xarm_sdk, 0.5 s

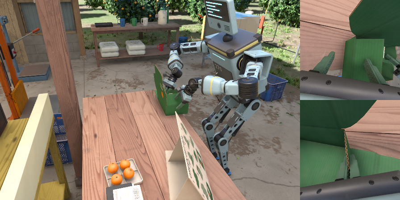R 533 -133 37, 64 25 -73, 36 -93 -1, 3. L 528 167 120, 37 -41 -84, -16 -91 37, 78. Base. Camera 1030 1335 835, -22 -85 -48, -97 25 0
right.set_servo_cartesian([532.9, -132.8, 37.5, -179.4, -43.2, 20.8])
right.set_gripper_position(25)
left.set_servo_cartesian([528.2, 167.3, 119.9, 155.9, -23.7, 0.3])
left.set_gripper_position(599)
base.move(0.0, 0.0, 0.0)

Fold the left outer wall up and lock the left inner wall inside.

right.set_servo_cartesian([532.6, -131.5, 30.8, -181.1, -43.6, 22.7])
right.set_gripper_position(32)
left.set_servo_cartesian([523.6, 132.9, 62.2, 175.1, -24.7, 0.6])
left.set_gripper_position(468)
base.move(0.0, 0.1, 0.0)
